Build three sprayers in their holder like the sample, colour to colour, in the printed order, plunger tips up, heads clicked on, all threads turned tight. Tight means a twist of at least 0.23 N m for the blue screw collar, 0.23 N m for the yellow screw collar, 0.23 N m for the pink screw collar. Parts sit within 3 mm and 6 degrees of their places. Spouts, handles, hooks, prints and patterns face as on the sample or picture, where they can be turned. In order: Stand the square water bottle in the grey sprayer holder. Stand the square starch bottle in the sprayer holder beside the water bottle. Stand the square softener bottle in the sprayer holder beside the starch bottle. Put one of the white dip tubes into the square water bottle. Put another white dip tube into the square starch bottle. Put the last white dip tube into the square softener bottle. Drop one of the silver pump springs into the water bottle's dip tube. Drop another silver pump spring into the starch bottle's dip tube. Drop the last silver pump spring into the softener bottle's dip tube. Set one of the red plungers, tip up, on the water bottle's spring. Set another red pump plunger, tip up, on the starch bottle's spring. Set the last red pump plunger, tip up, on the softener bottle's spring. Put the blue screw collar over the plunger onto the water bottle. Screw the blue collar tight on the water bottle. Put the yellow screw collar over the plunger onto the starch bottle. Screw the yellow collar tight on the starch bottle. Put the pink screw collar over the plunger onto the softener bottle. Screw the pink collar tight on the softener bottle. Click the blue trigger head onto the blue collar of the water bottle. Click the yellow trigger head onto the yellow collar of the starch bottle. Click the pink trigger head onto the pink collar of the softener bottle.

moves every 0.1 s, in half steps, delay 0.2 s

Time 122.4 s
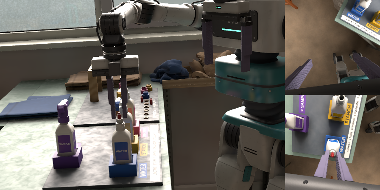C516 R473603569500600500600500498022e493535642 L549568557500600500444500583128e615510523

hold
hold
hold
R500490500
R500482500
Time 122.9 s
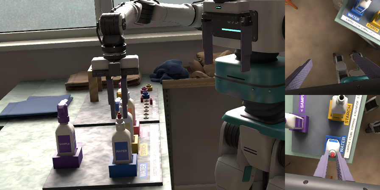C516 R473603569500600500600500498022e493535642 L549568557500600500444500583128e615510523

R500478500
R502480501500498500504
R502482507
R502484513
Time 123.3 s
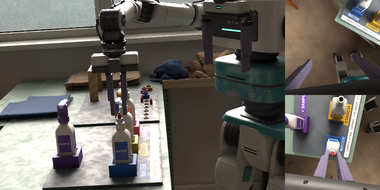C516 R473600569500600500600500498022e493533642 L549568557500600500444500583128e615510523

R501484515
R503484516
R503484516
R503484522
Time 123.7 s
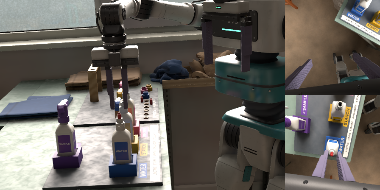C516 R474596572500600500600500499026e492531645 L549568557500600500444500583128e615510523

R505486555
R509490593500498500500e457470601
R508496612
R509502614501498498500
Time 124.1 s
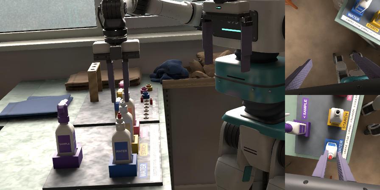C516 R475593578500600500600500499026e488528653 L549568556500600500444500583128e615510523

R510506612
R508506613503498499500e486496608
R508504613503498499500
R508504613503498499500
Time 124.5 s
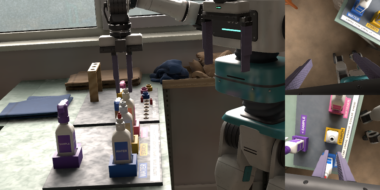C516 R477593603499600499600501500026e480524679 L549568557500600500444500583128e615510523

R508506613503498499500
R508506613
R508508613503498499500e524522609
R508510613503496499500e533526608
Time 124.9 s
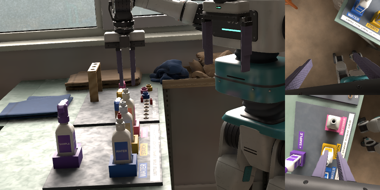C516 R478594624499600499600501501026e480526703 L549568557500600500444500583128e615510523

R508514613
R508518612503498499500
R510522612
R511526610503498499500
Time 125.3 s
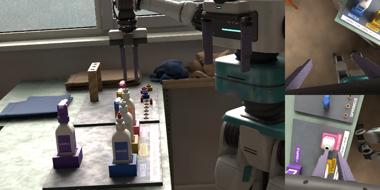C516 R481596652500600499600500503026e488533727 L549568557500600500444500583128e615510523

R511528609
R513532609503498499500
R514536607
R515538605502498501500
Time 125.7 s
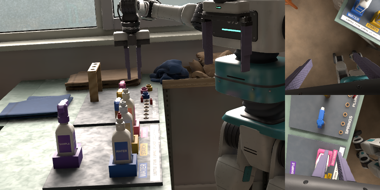C516 R483601676500600499600500505026e502546748 L549568557500600500444500583128e615510523

R517540604502496501500
R519540605e618528539
R522540604503498499500e622496534
R524540604e619476524
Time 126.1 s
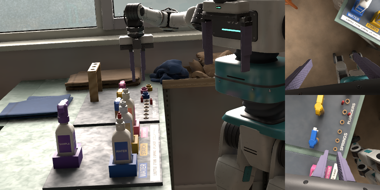C516 R487610699500600499600500507026e526561761 L549568557500600500444500583128e615510523

R527540601502498501500e615484512
R529544596e604496502
R526556582502498501500e583506494
R522564563e560506492
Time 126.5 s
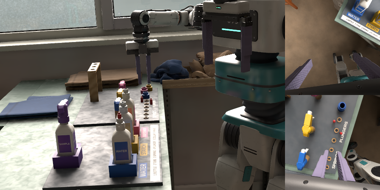C516 R493619721500600499600500508026e553559766 L549568557500600500444500583128e615510523

R513558535e532504495
R506544513e510506497
R502522501
hold
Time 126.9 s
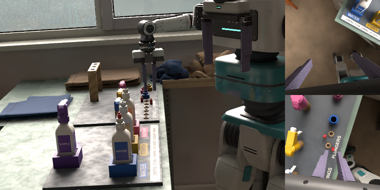C516 R497630735500600500600500509026e567560765 L549568557500600500444500583128e615510523

R498500499
hold
R500504500
R500518500
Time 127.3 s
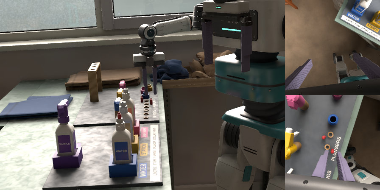C516 R498634735500600500600500509026e567561765 L549568557500600500444500583128e615510523

R500532500
R498534499e490492503
R500530500e488480504
R502518501e492480504
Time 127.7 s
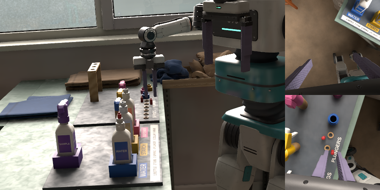C516 R498638735500600500600500509026e566561765 L549568557500600500444500583128e615510523

Re497492501
hold
hold
R500498500500500500481
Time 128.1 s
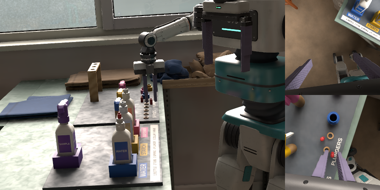C516 R498642736500600500600500509026e564558765 L549568557500600500444500583128e615510523

hold
hold
hold
hold
hold
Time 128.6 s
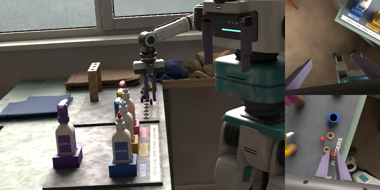C516 R498642736500600500600500509018e564558765 L549568557500600500444500583128e615510523

R500500500500500500497
R500500500500500500497
R500500500500500500497
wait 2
R500486500
R499468496
R496446475e493494502
R492432452e473498503
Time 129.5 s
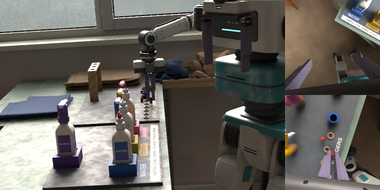C516 R497640735500600500600500509010e565557765 L549568557500600500444500583128e615510523

R487434429500502500500e451498506
R485442414e425502502
R484448405498502499500
R483452402498502499500
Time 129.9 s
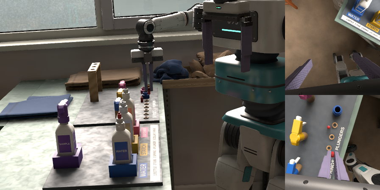C516 R496628726499600500600501508010e559556766 L549568557500600500444500583128e615511523

R483452402500502500500
R483452402501504498500
R483452402
R483452402498502499500
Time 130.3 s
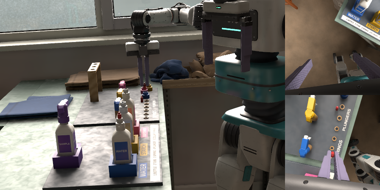C516 R491615702499600501600500507010e537555765 L549568557500600500444500583128e615510523

R483452402497502501500
R483454402498504499500
R483456400
R482458398498502499500
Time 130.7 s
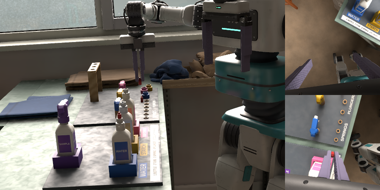C516 R487604681500600500600500504010e510549754 L549568557500600500444500583128e615510523

R482462398e427462407
R482464398499502502500e438462407
R481468395
R482474393498502499500
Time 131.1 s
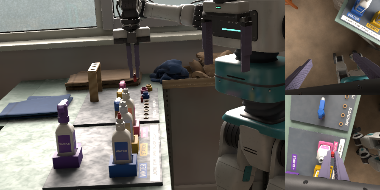C516 R483595658500600501600500503010e490542734 L549568557500600500444500583128e615510523

R482478393498504499500
R482482393
R482488393497502501500
R481494395e491482401
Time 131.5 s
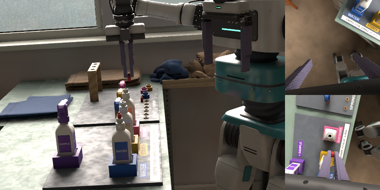C516 R479589635501600501600499500010e480536711 L549568557500600500444500583128e615510523

R482510408499502502500
R486526429
R489536460
R495536485497500501500
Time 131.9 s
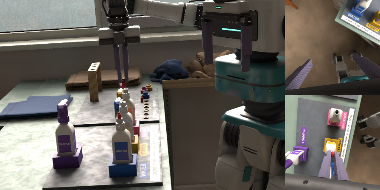C516 R475590613501600501600499499010e477533689 L549568557500600500444500583128e615510523

R498522499
R499508502
hold
hold
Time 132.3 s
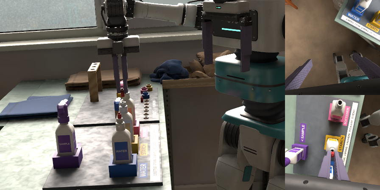C516 R474596610500600500600500498010e477536684 L549568557500600500444500583128e615510523

R500508500
R500516500
R500518500
R500516500
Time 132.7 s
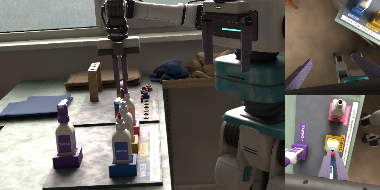C516 R474596610500600500600500499010e477536685 L549568557500600500444500583128e615510523

R500514500
R500512500
R500510500
R500510500
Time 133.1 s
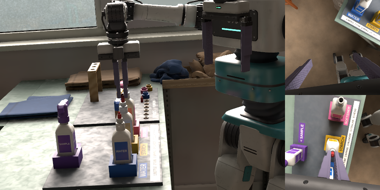C516 R474600610500600500600500498010e476538685 L549568557500600500444500583128e615510523

hold
hold
hold
R499506502
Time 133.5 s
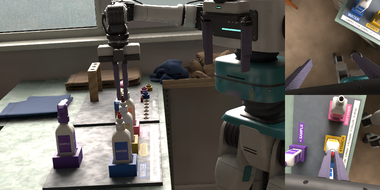C516 R474601610500600500600500499010e476539685 L549568557500600500444500583128e615510523

R499512502
R500518500
R500522500
R500520500
hold
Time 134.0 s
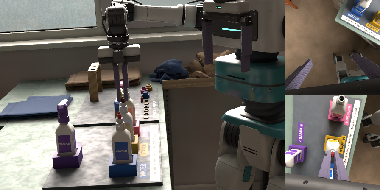C516 R474603610500600500600500499010e476539685 L549568557500600500444500583128e615510523

R499518502
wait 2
R499510502
R499504502501502498513
R499502502
